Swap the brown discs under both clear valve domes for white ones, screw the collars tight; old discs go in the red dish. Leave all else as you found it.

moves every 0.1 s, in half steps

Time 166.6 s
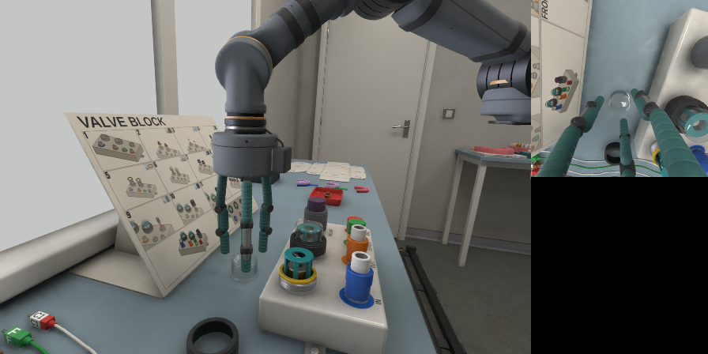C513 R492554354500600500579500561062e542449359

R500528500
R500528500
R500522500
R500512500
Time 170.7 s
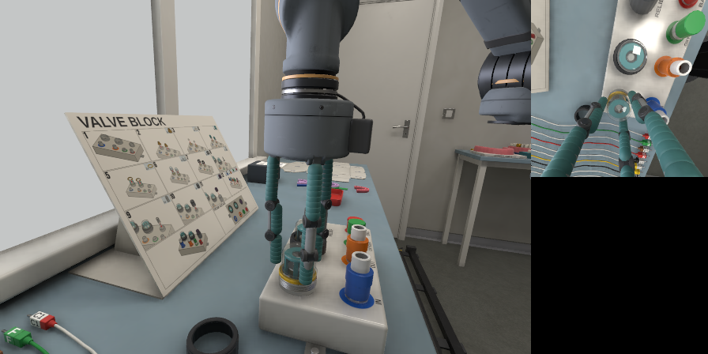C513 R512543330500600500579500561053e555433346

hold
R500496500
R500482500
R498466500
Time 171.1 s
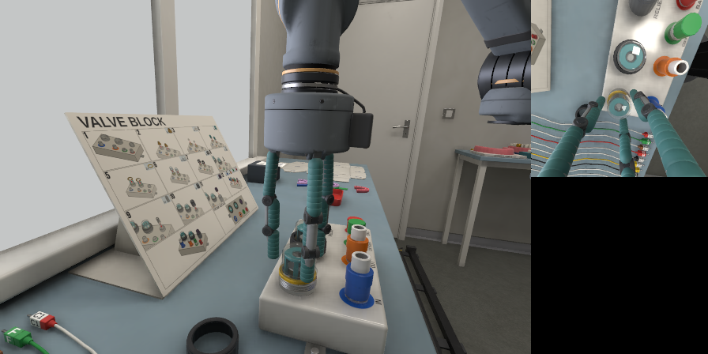C513 R512540330500600500579500561057e556433346

R494448498
R486442492500500500518
R463458477
R437484464
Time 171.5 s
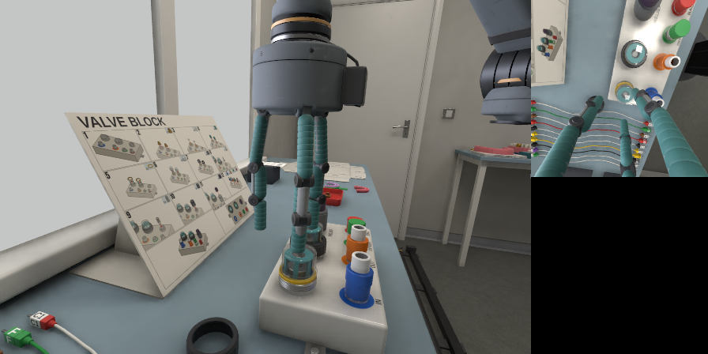C513 R507530327500600500579500561069e557430346

R419512452
R413534449
R423558454
R437574464
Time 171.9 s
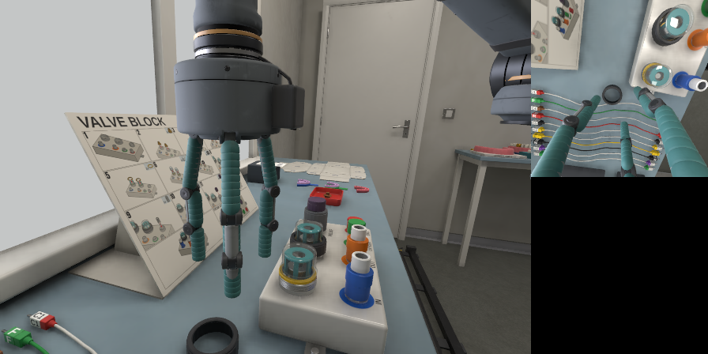C513 R490539317501600500579499561075e544445336

R461582479
R482580491
R494564498
R498546500
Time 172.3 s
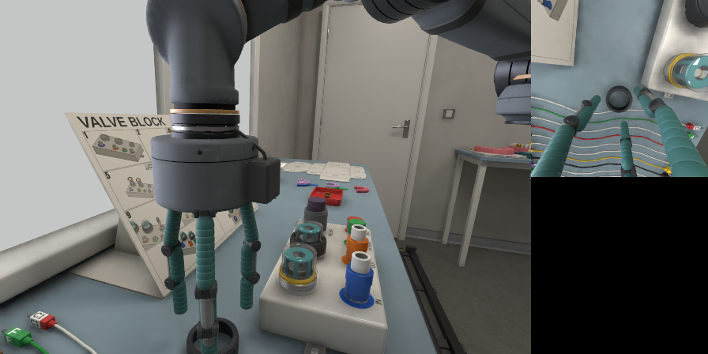C513 R486553315500600500579499561075e539459332

R498524500
hold
R500500500
hold
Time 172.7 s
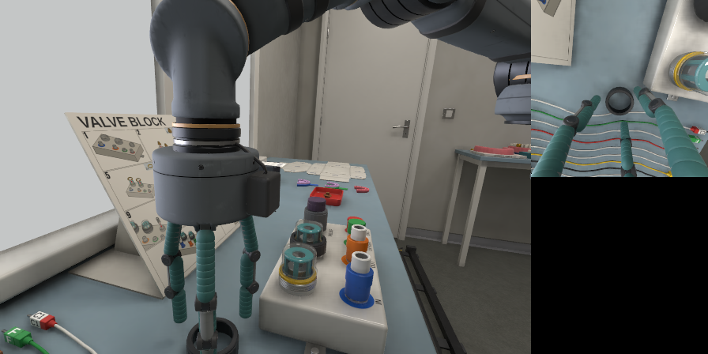C513 R486556315500600500579500561075e538460332

R500502500
R500510500
R500516500
R500520500
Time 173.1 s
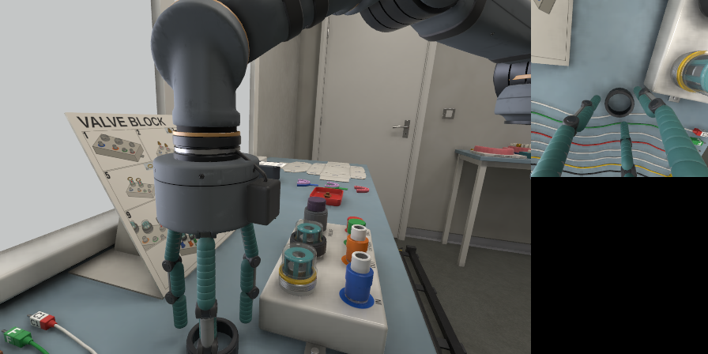C513 R486558315500600500579500561075e538461332

R500522500
R500516500
R500510500
hold
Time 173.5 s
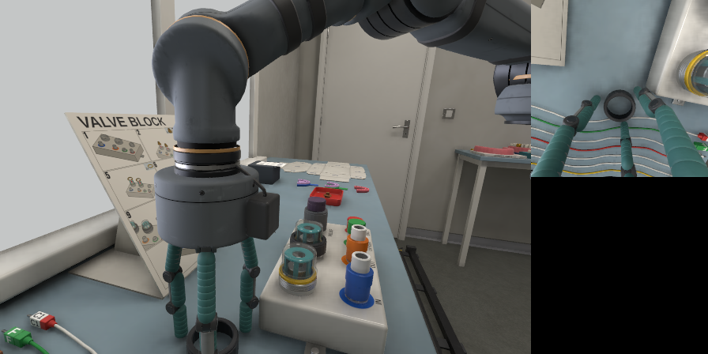C513 R486561315500600500579500561075e538464332

hold
hold
R500500500500500500473
hold
hold
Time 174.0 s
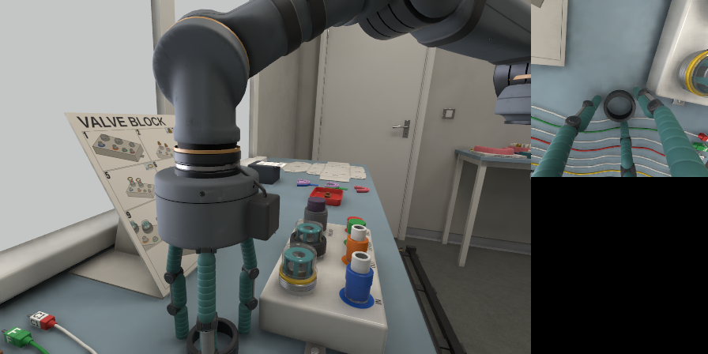C513 R486561315500600500579500561068e537464332

hold
hold
hold
hold
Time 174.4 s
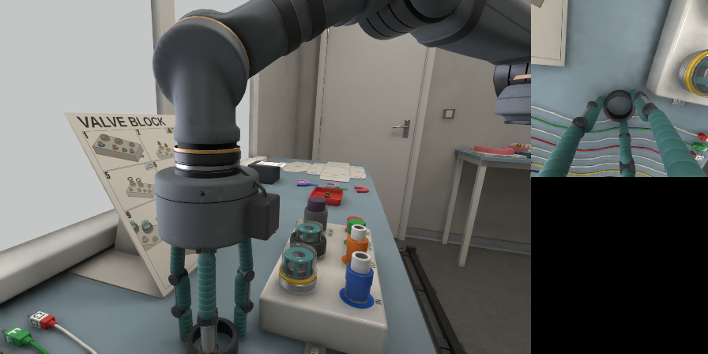C513 R486561315500600500579500561058e537464332

hold
R500490500500492500500
R500474500500478500500
R504450502500468500500
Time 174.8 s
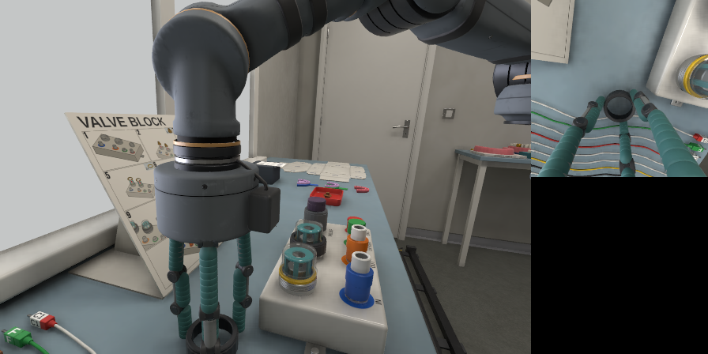C513 R486559315500600500575500567057e538462332

R510424504500466500500
R522408513500466498500
R537404523500466498500
R553412532500466498500
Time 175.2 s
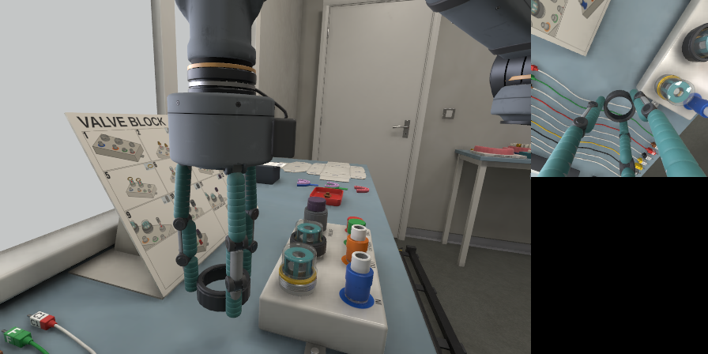C513 R491541318499600500555500584057e544447335

R567424538500466498500
R575446542500466498500
R577470544500466498500
R565500538500466496500
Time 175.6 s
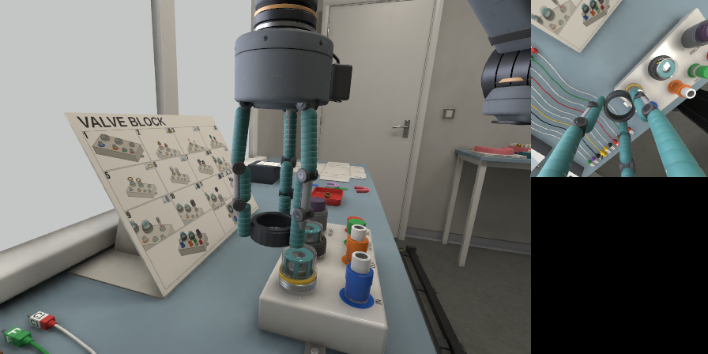C513 R506529326498600500532501595057e556430345

R545530525500466496500
R526550513500474498500
R510556504
R502552502
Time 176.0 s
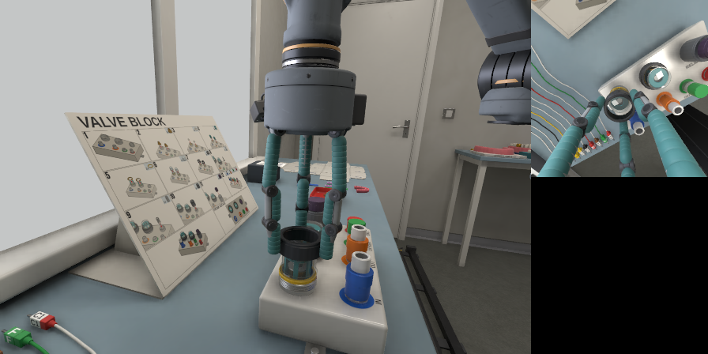C513 R512537330500600500514500599057e557431347

R500544500500500500500
R500534500
R502524500
R502514500
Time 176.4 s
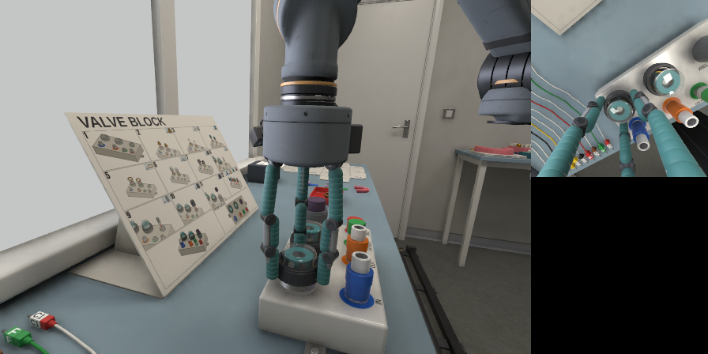C513 R512545330500600500514500599057e555435346

R500506500
hold
hold
R500504500500546500500e502506504
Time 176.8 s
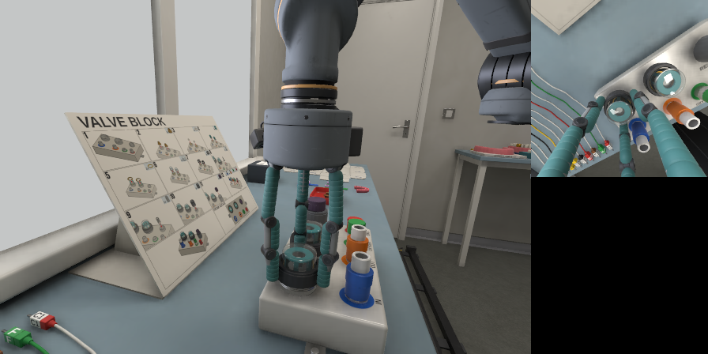C513 R512545330500600500517500598057e555435346

R500504500500594500500
R500504500500614500500
R500504500502614498500
R500504500502614498500
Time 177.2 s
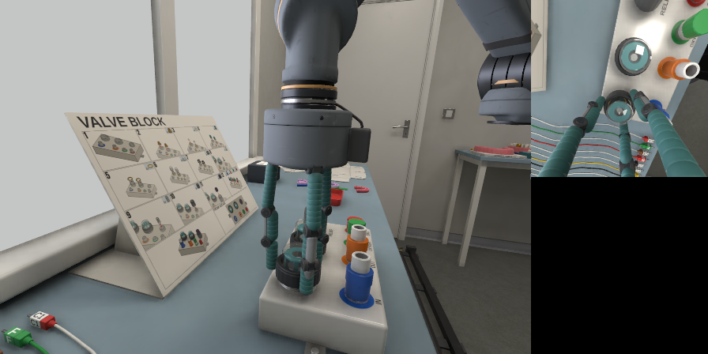C513 R512545330500600500584501555057e555435346

R500504500502614498500
R500504500502614498500
R500504500502614498500
R500504500502614498500
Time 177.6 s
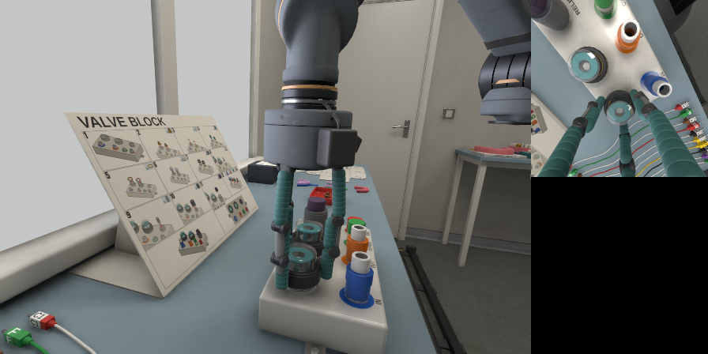C513 R512545330499600500597501475057e554434346

R500502498502614498500
R500502498502612498500
R500502498502612498500
R500502498502614498500
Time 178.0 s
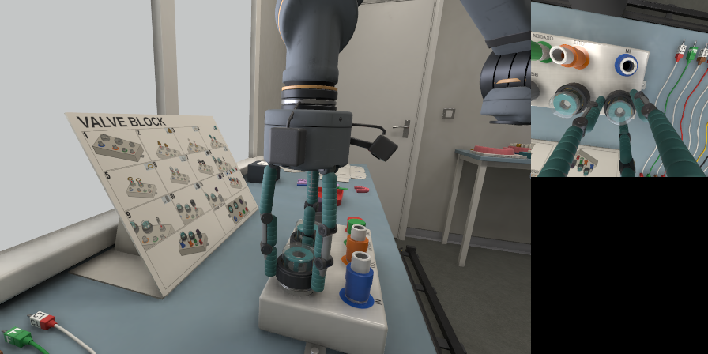C513 R512546330499600500547500412057e554434345

R500502498502614498500
R500502498502614498500
R500502498502612498500
R500502498502612498500
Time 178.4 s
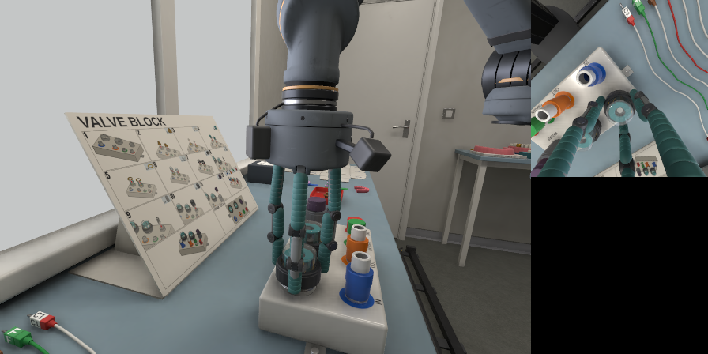C513 R512546330499600500467499406057e554433344

R500502498502612498500
R500502498502614498500
R500502498502612498500
R500500500500612498500e496504500
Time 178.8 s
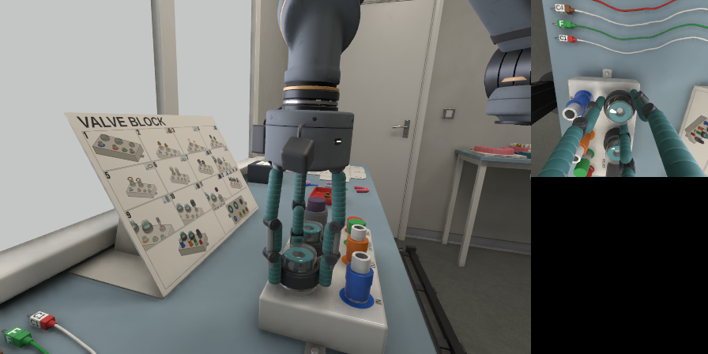C513 R512546330499600500408499461057e553432343

R500500500500612498500
R500500500500612498500
R500500500500612496500
R500500500500612496500
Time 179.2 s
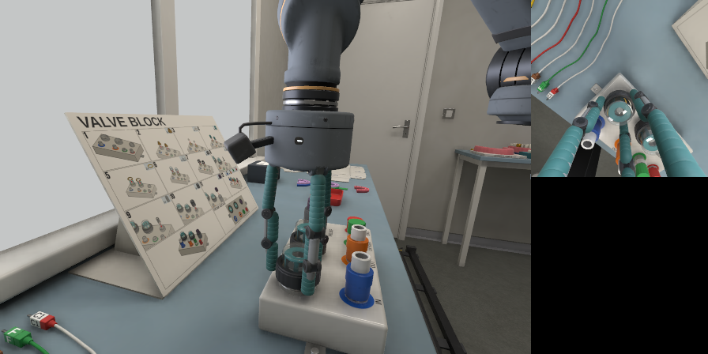C513 R512546330499600500409499541057e553432342

R500500500500612496500
R500500500500612496500
R500500500500604496500
R500500500500566498500
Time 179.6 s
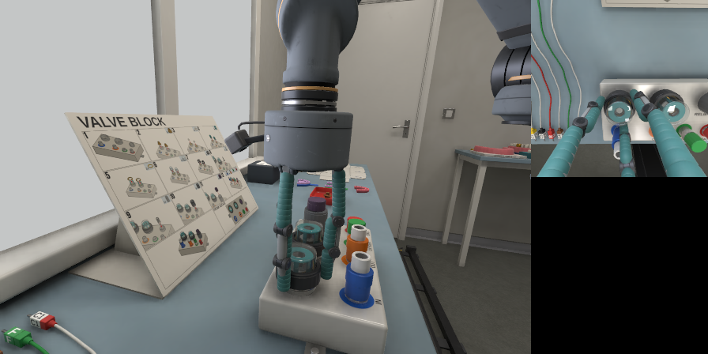C513 R512546330499600500463500593057e552431341

R500500500500526498500
hold
hold
R500500500500500498510
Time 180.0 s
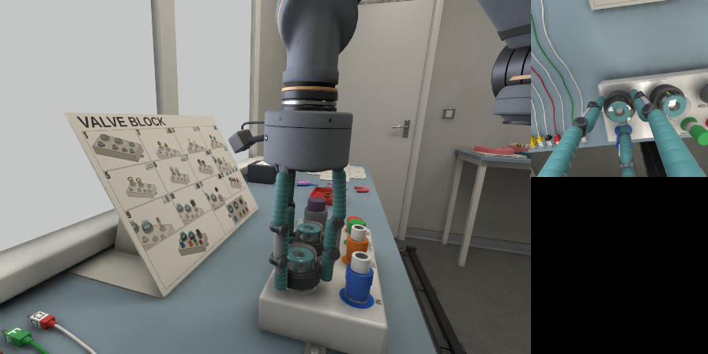C513 R512546330499600500468500595057e552431340

R500500500500500498509
hold
hold
R502500500500492500500
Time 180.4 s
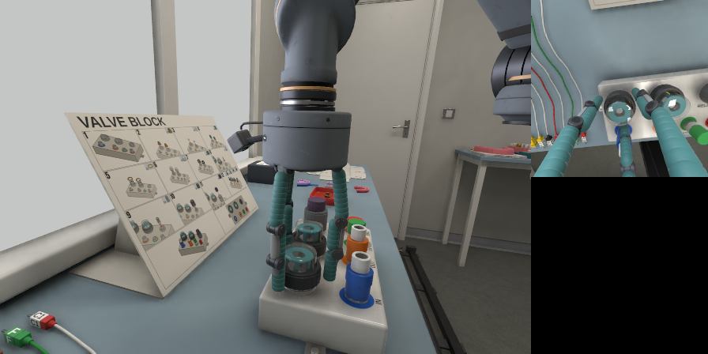C513 R512546330500600500467500595066e552431340

R500500500500454500500
R500500500498412500500
R500500500498392500500
R502500502498388500500
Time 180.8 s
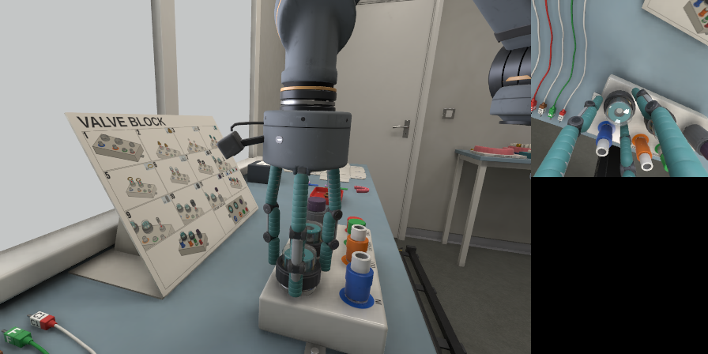C513 R512546330500600500418500557066e552431341

R500500500500388500500
R500500500500388500500
R500500498498386500500
R500500500498386500500
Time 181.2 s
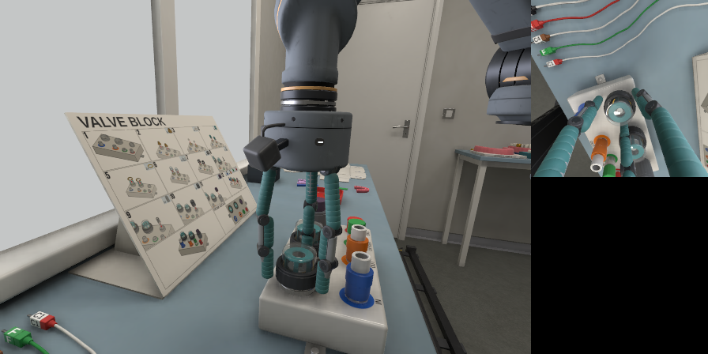C513 R512546330500600500403500477066e553432342

R500500500498388500500
R500500502498388500500
R500500500498388500500
R500500500500388500500
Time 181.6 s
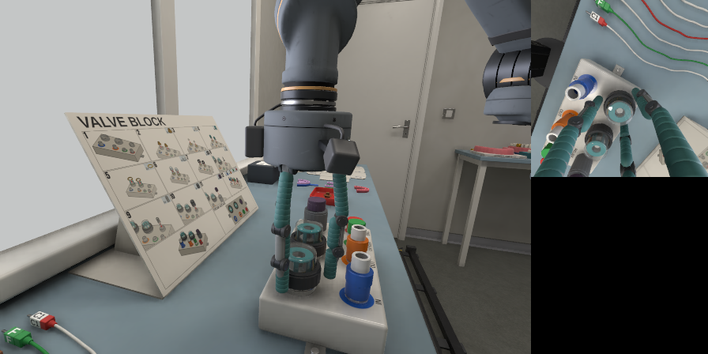C513 R512546330500600500452500412066e553433343

R500500500500388500500
R500500500498388500500
R500500502498388500500
R500500500500388500500
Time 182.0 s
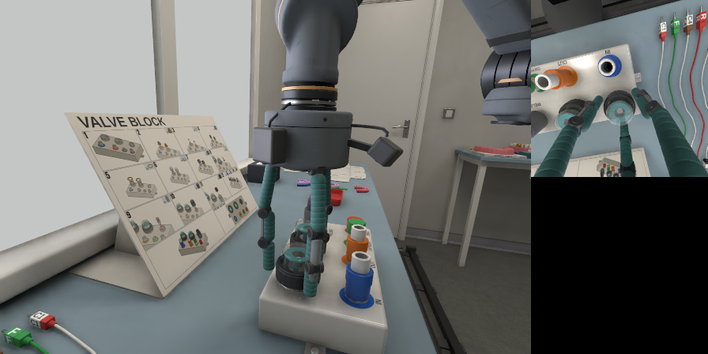C513 R512546330500600500532500405066e554433344

R500500500500388500500
R500500498498388500500
R500500500498388500500
R500500502500388500500
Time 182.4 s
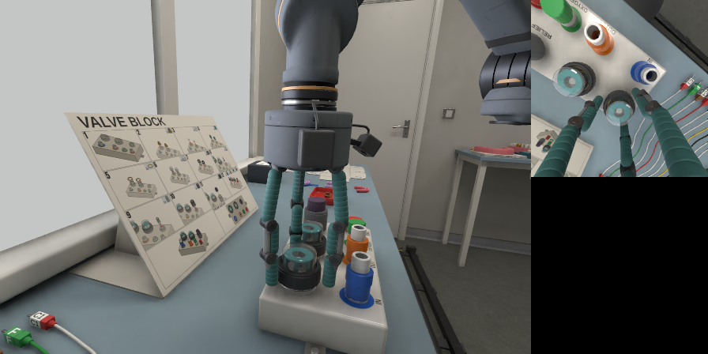C513 R512546330500600500592500460066e554434345

R500500500500388500500
R500500498500388500500
R498500500500388500500
R498500502500388500500
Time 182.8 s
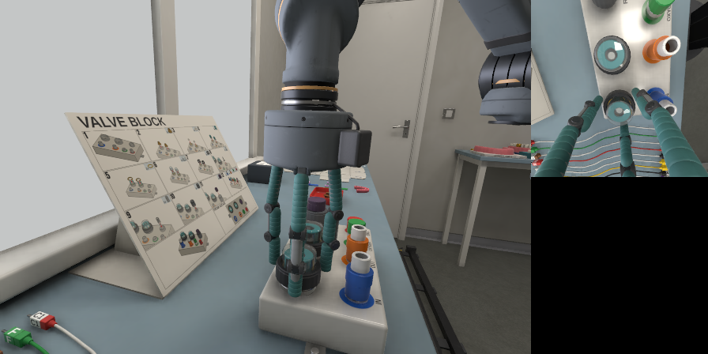C513 R512546330499600500591500541066e554434345

R500500500498388500500
R502500498498388498500
R500500500500388500500
R500500502500394500500
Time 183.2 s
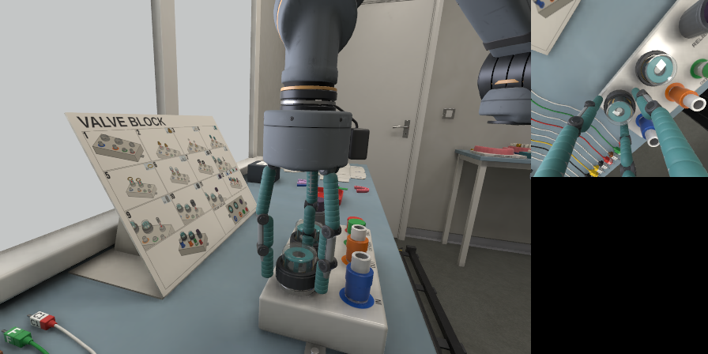C513 R512546330500600500531500595066e554435346

R500500500500434500500
R500500500500476500500
hold
hold
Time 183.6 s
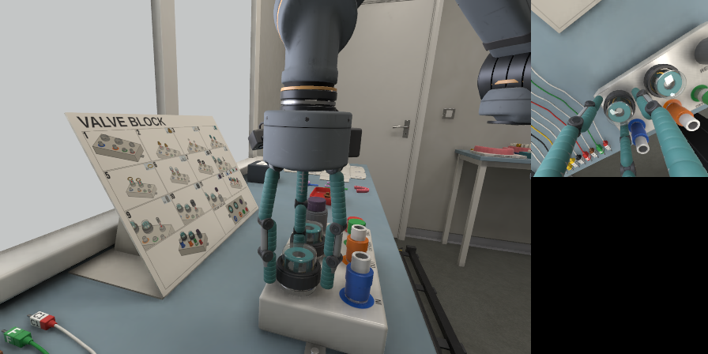C513 R512546330500600500512500599066e554435346

R500500500500502500482
hold
hold
hold
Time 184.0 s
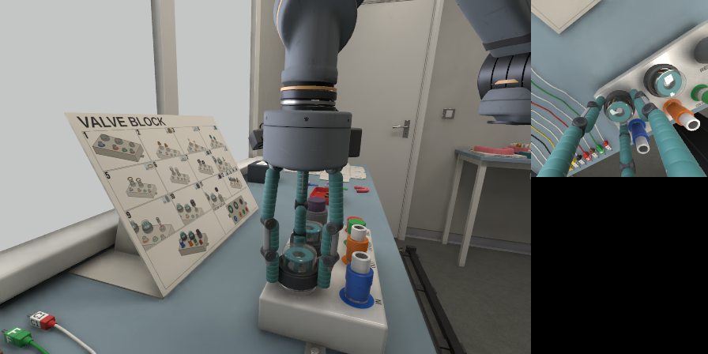C513 R512546330500600500513500599058e554435346

hold
R500500500500508500500e504506506
R500500500500548500500
R500500500500588500500
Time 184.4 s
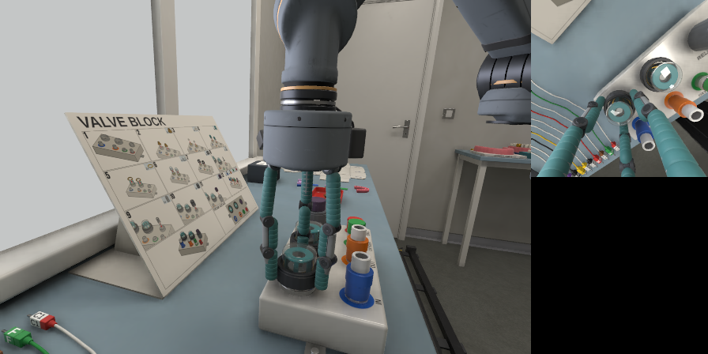C513 R512546330500600500535500593057e555436347

R500500500500608500500
R500500500500612500500
R500500500502612500500
R500500498502612500500
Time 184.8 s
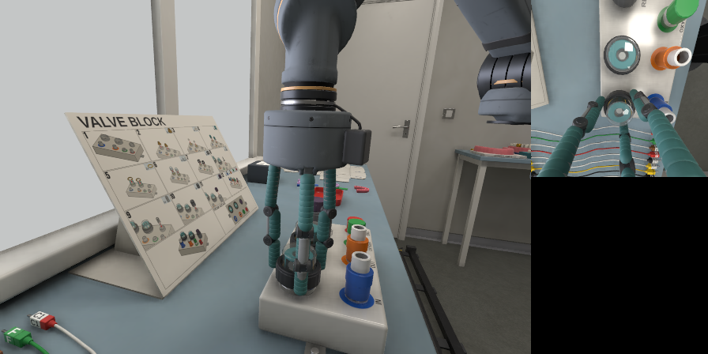C513 R512546330500600499593500538057e555435346

R500500500502612500500
R500500500502612500500
R500500500502612498500
R500500500502612498500
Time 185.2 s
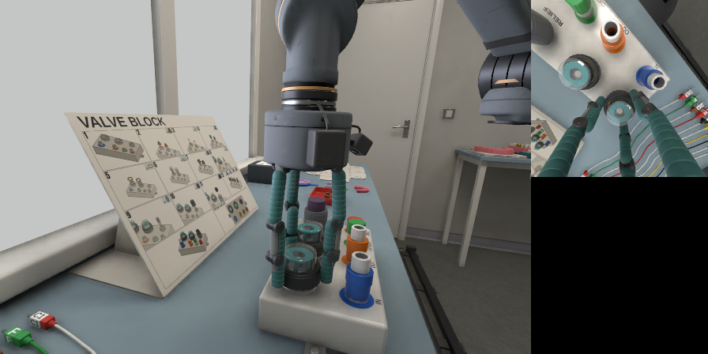C513 R512546330499600499590500457057e554434346

R500500500502612498500
R500500498502612498500
R500500498502612498500
R500500500502612498500
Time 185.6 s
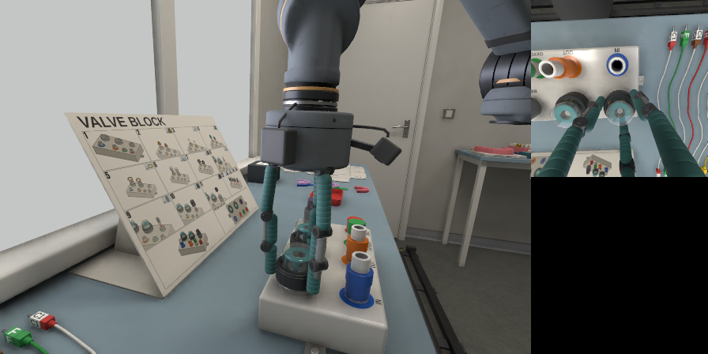C513 R512546330499600499529500404057e554434345

R500500500502612496500
R500500500502612496500
R500500500502612496500
R500500500500612496500
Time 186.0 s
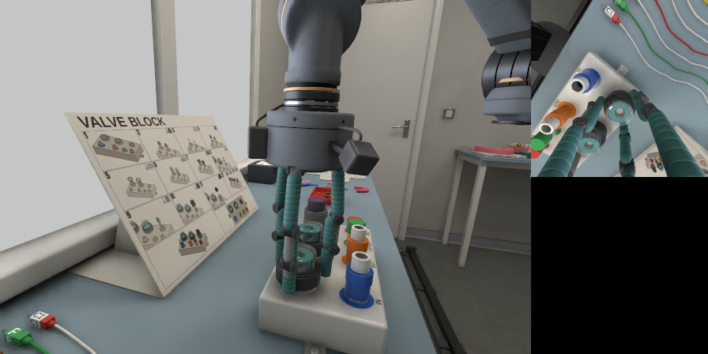C513 R512546330499600500449499414057e554433344

R500500500500612496500
R500500500500612496500
R500500500500612498500
R500500500500612498500
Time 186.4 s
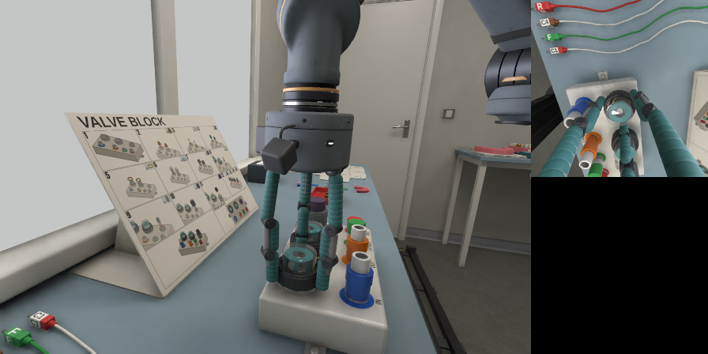C513 R512546330499600500402499479057e553432342

R500500500500612498500
R500500500500612498500
R500500500500612498500e498502502
R500500500500612498500
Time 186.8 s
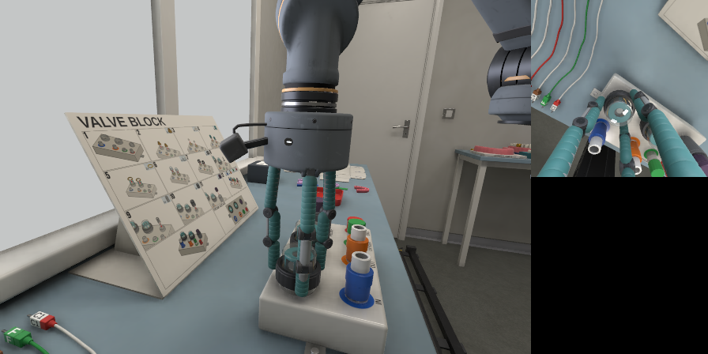C513 R512546330499600500419499558057e553432342

R500500500500612500500
R500500500500604500500
R500500500500566500500
hold
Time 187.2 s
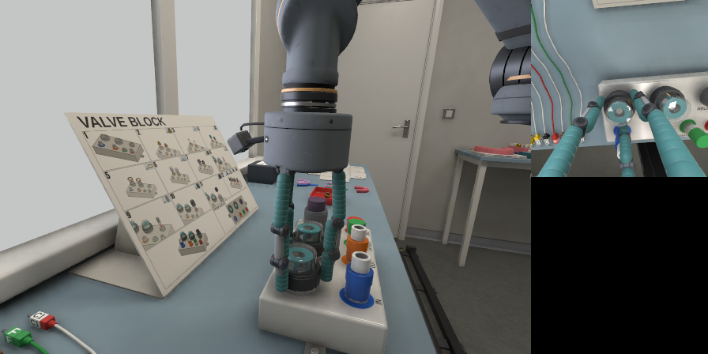C513 R512546330500600500466500594057e552431341

hold
R500500500500500500500
hold
R500500500500500500510
R500500500500500500509
hold
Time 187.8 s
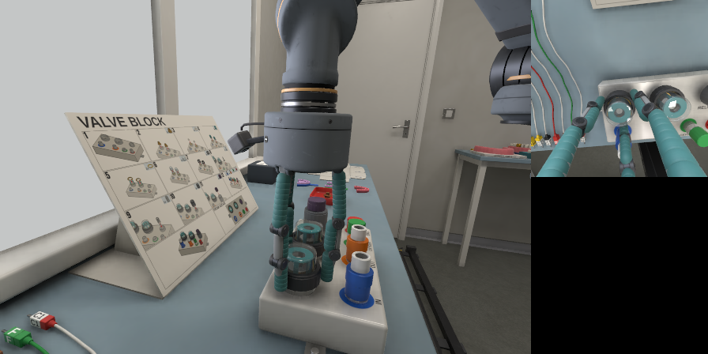C513 R512546330500600500466500594061e552431341

hold
R500500500500492500500
R500500500500454500500
R500500500500412500500
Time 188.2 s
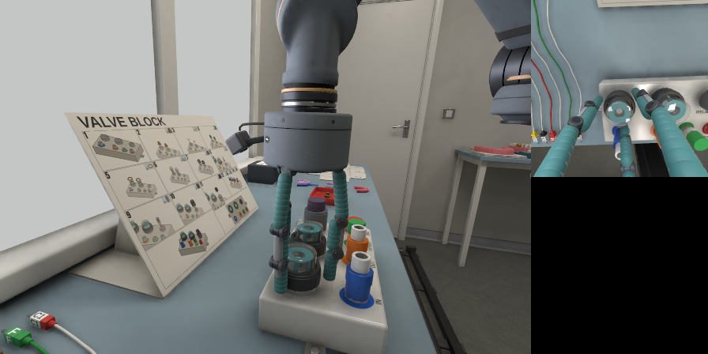C513 R512546330500600500454500589066e552431341

R500500500498392500500
R500500500498388498500
R500500500500388500500
R500500500500388500500
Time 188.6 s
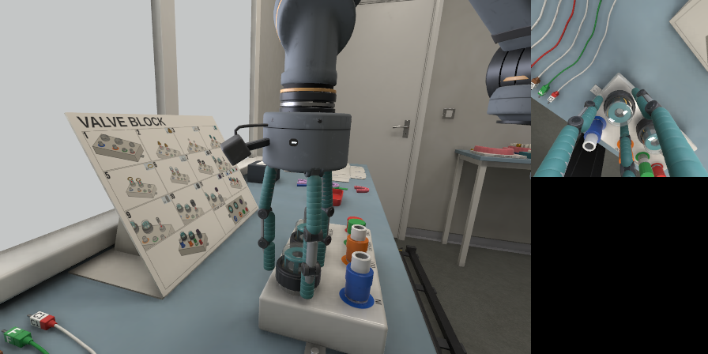C513 R512546330500600500404500527066e552432342

R500500500498388500500
R500500500498388500500
R500500500498388500500
R500500500500388500500
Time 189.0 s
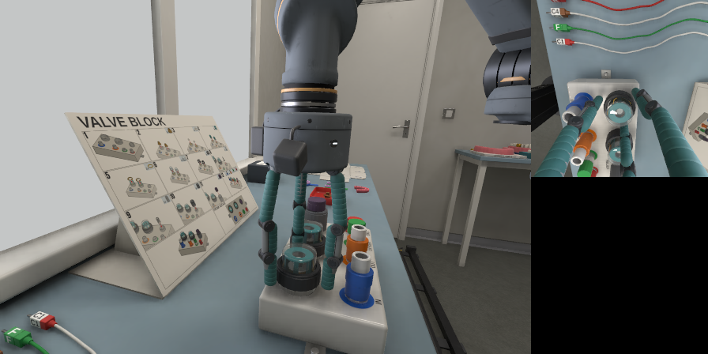C513 R512546330500600500415500447066e553433343

R500500500500388500500
R500500500498388500500
R500500502498388500500
R500500502498388500500
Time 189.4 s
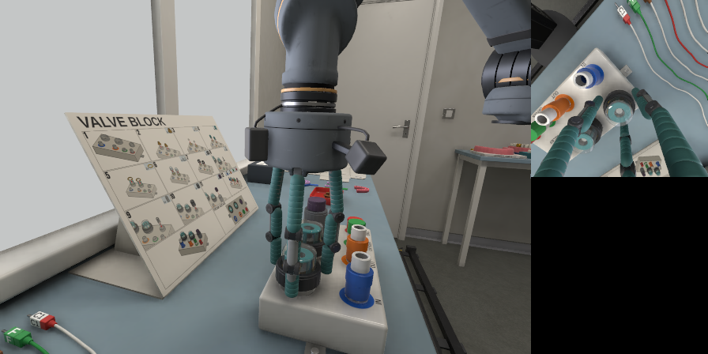C513 R512546330500600500482500402066e553433344

R500500500500388500500
R500500500500388500500
R500500498500388500500
R500500500500388500500
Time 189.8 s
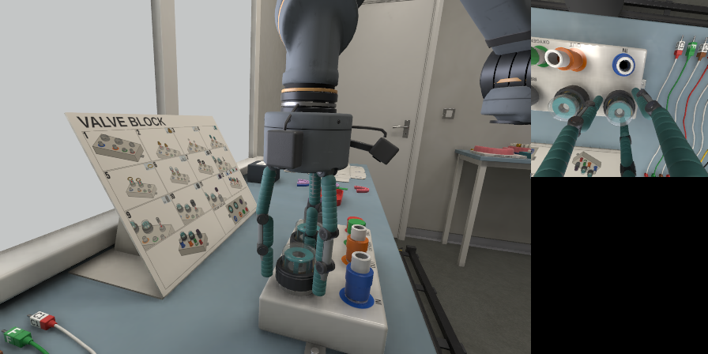C513 R512546330499600500560500420066e554434345

R500500500498388498500
R500500500498388498500
R500500500500388500500
R500502500500388500500
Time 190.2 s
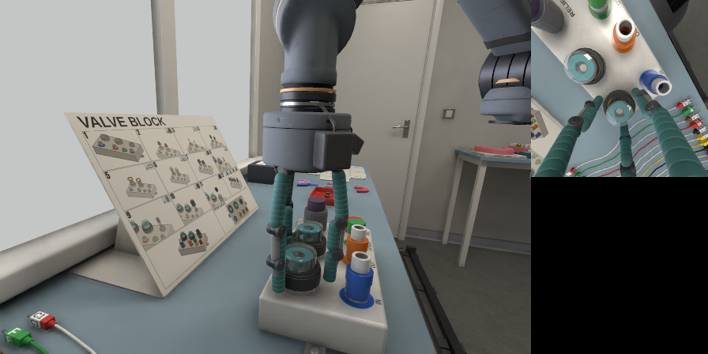C513 R512546330500600500600500491066e554435345

R500500500498388500500
R500500500498388500500
R500500500498388500500
R500500500500388500500
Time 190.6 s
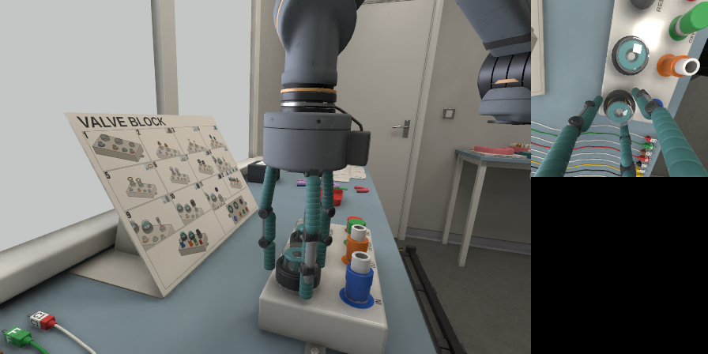C513 R512546330500600500574500568066e554435346

R500500500500388500500
R500500500500396500500
R500500500498434500500
hold
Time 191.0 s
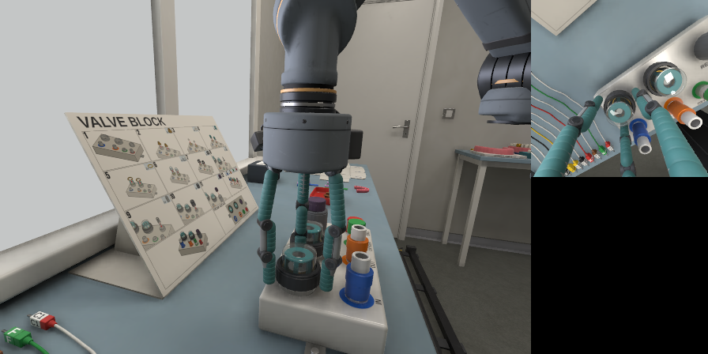C513 R512546330500600500513500599066e554436346

R500500500500496500500
hold
hold
R500500500500502500482
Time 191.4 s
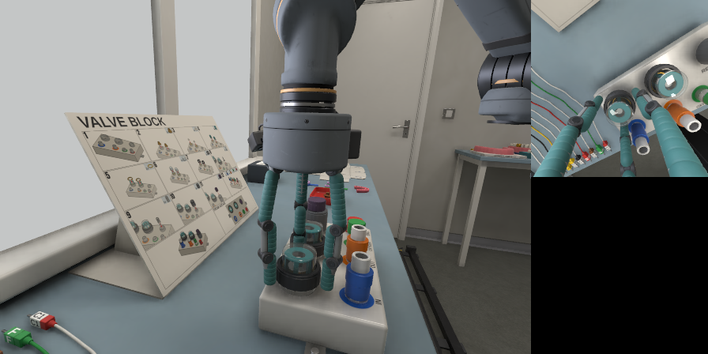C513 R512546330500600500511500599066e554436346

hold
hold
hold
hold
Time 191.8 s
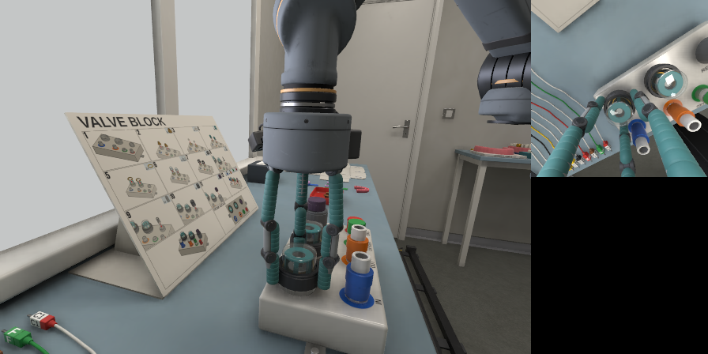C513 R512546330500600500512500599058e554436346

R500500500500510500500
R500500500500548500500e502504504
R500500500500588500500
R500500500502608500500
